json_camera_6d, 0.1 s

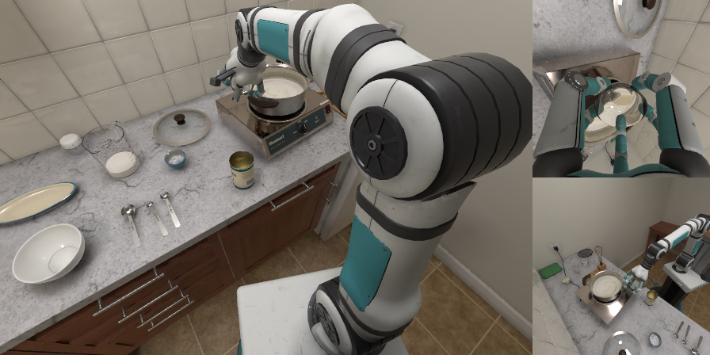R -74 -285 716, -22 5 97, 31 -94 12, 61, tips 0 -39 147, 37 -12 146, 22 31 146, -23 30 147, -37 -12 146. Base. Camera 642, 0 -62 -79
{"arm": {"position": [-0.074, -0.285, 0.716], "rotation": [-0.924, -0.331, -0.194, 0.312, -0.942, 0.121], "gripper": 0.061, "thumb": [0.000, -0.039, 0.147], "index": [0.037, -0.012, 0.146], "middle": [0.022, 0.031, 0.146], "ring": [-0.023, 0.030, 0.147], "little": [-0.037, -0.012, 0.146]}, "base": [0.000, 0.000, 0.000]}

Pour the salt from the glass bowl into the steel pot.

{"arm": {"position": [-0.098, -0.239, 0.696], "rotation": [-0.946, -0.272, -0.177, 0.234, -0.949, 0.211], "gripper": 0.046, "thumb": [0.000, -0.027, 0.143], "index": [0.021, -0.008, 0.141], "middle": [0.012, 0.017, 0.140], "ring": [-0.013, 0.016, 0.141], "little": [-0.023, -0.007, 0.141]}, "base": [0.000, 0.000, 0.000]}
